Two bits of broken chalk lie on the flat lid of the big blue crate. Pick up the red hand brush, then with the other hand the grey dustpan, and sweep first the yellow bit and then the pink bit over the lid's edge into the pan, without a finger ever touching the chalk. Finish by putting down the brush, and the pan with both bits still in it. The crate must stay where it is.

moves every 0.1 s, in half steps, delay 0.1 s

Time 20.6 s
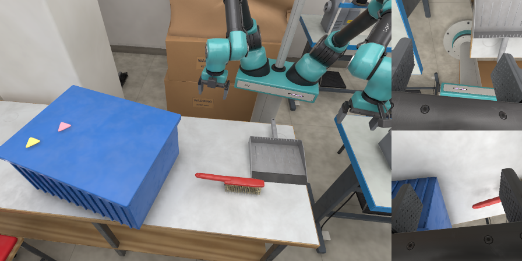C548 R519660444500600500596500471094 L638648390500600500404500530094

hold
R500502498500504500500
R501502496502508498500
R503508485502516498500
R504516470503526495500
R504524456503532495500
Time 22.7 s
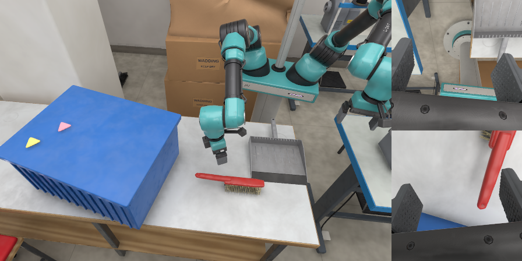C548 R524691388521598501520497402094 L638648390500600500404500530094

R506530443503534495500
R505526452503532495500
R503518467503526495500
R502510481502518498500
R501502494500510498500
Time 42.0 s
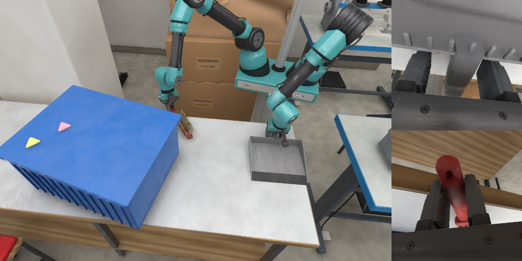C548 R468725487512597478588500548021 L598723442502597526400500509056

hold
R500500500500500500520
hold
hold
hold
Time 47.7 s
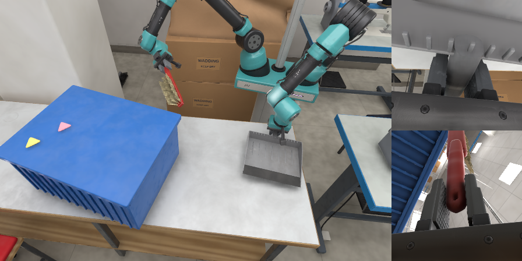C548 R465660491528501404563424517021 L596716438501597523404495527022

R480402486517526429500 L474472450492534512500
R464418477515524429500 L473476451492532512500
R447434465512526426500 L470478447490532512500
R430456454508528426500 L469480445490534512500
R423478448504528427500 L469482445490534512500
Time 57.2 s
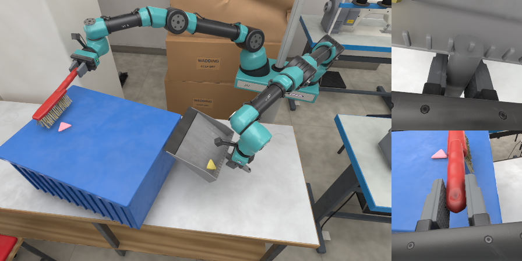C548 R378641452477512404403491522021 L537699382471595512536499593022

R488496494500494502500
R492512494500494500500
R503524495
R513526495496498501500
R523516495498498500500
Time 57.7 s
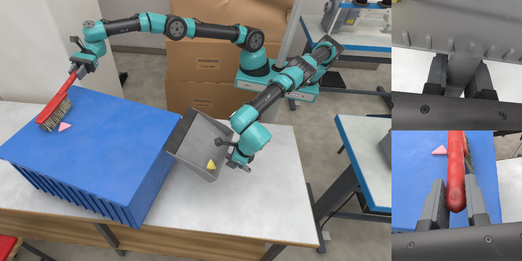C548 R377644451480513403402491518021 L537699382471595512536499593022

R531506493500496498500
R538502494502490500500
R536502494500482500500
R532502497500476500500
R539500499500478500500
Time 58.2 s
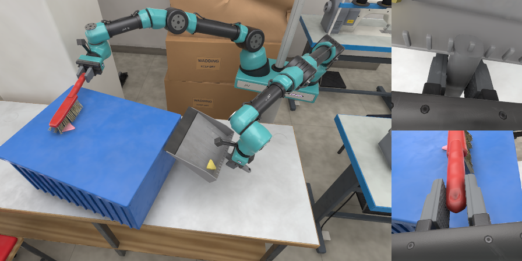C548 R386646449490512401401491509021 L537699382471595512536499593022

R553500498500482500500
R571498498502488500500
R584500500502494498500
R593498504
R595500503
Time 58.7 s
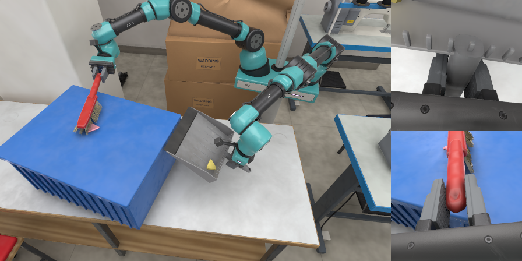C548 R403646449501512401400491498021 L537699382471595512536499593022

R597498503
R597500503
R595500501
R595500501
R595500503
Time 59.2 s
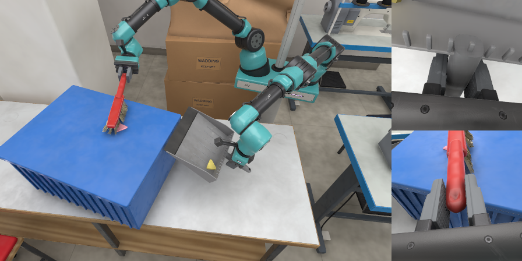C548 R429646449501512401400491498021 L537699382471595512536499593022

R597500503502496500500
R595500503
R597500501
R597500501
R599500502500500500500
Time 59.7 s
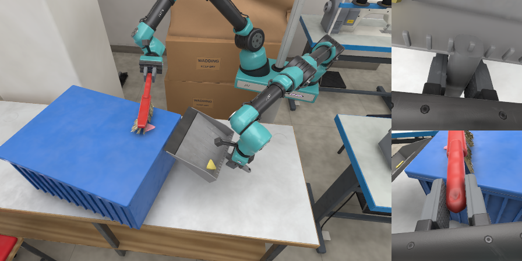C548 R453646450501512401400491498021 L537699382471595512536499593022

R601500504500504500500
R601498502502508500500
R596498499
R584496498
R571484496
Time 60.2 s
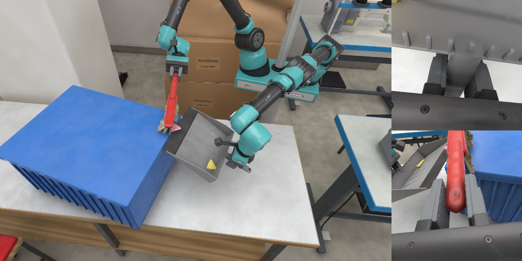C548 R479646450496513401400491503021 L537699382471595512536499593022

R562470494
R538460494
R514462497
R502476500
R500490500
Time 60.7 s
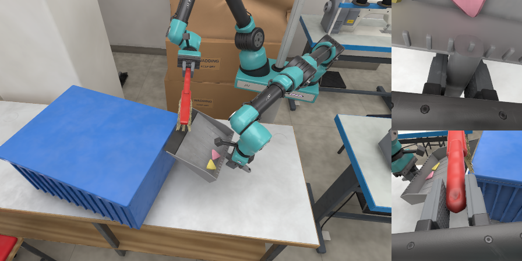C548 R493638449497514401400491502021 L537699382471595512536499593022

hold
hold
R514502497496500499500 L513500495500500498500
R527510494495500497500 L532502487498500492500
R535538500495496495500 L554506477495500485500
R533566509495494495500 L574512473491500479500
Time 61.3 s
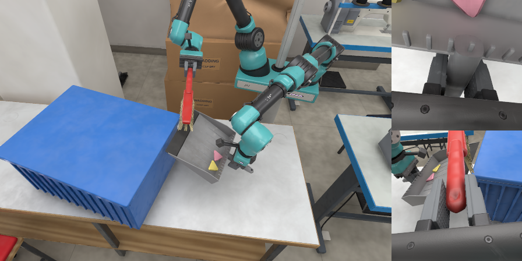C548 R496639448497513401400492502021 L540700381474596511536499593022

R524586517495494495500 L585516468491500477500
R515592521495496495500 L589518466491500477500
R510594524495496495500 L587522468491500477500
R506592525495496495500 L587522468491500477500
R501594524497496495500 L587526468491498479500
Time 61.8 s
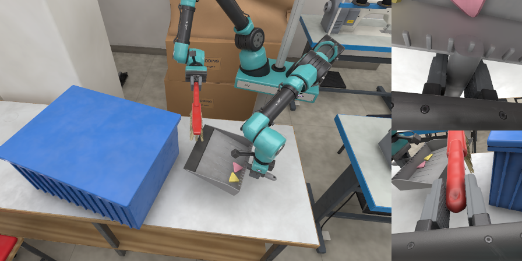C548 R501661453502509400400497498021 L563705372496600502536500593022

R499596525497496497500 L585530468491500479500
R497596525 L583536469493500479500
R497594523498498498500 L575544471493500479500
R497594521 L562550476494500483500
R495594522498500498500 L547550483496500491500
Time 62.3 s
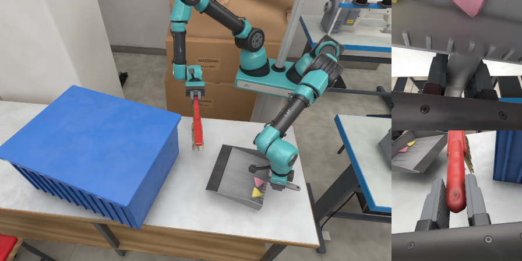C548 R501687459505508400400499495021 L586714364518598494535499594022

R496590519 L527540492497500497500
R497576513 L509524496
R497554507 L500510500
R499530504
R500512502
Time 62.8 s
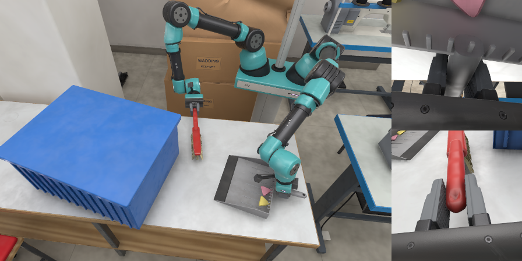C548 R500709464505508400400500495021 L592723361524597491535500594022

hold
hold
hold
R500500500500500500540 L500502500500500500540
R500500500500500500540 L500502500500500500540
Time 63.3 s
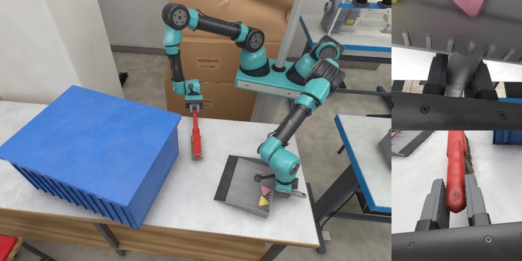C548 R500711464505508400400500495021 L592723361524597491535500594022

R500500500500500500540 L500500500500500500540
R500500500500500500540 L500498500500500500540
R500500500500500500540 L500500500500500500540
R500500500498500500540 L500502500500500500540
R500500500498500500535 L500500500500500500532
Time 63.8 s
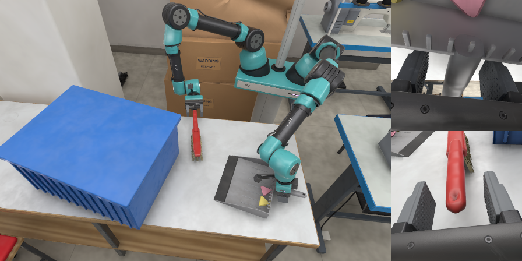C548 R500711464505508400400500495063 L592723361524597491535500594067

L500500500
hold
hold
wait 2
R500498502 L498498500
R499494513 L496486501
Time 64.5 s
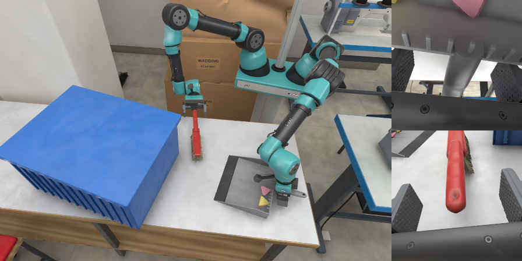C548 R500711464505508400400500495094 L592723361524597491535500594094

R498488527 L494470501
R498472544 L493448504
R496454554 L491432504
R497440558 L491418504
R498434554 L488416503
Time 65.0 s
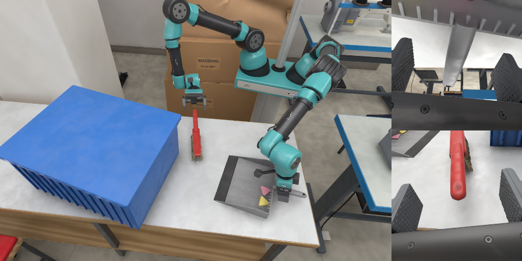C548 R499706471505508400400500495094 L591715362524597491535500594094

R497432550 L490414502
R496436546 L493422504
R497448533 L495440503
R499466521 L496462501
R500484508 L500482498
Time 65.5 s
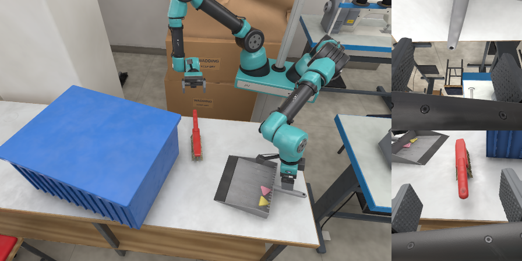C548 R499688486505508400400500495094 L588692363524597491535500594094

R500496502
hold
R500500500 L500500500
hold
hold
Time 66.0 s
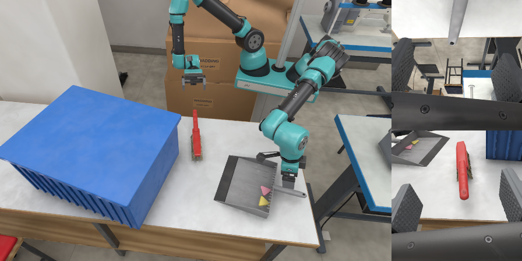C548 R498686487505508400400500495094 L588690363524597491535500594094

hold
hold
hold
hold
hold
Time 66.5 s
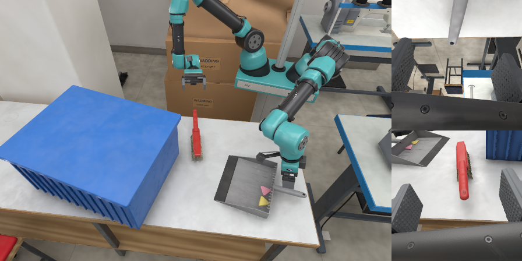C548 R498686487505508400400500495094 L588690363524597491535500594094

done
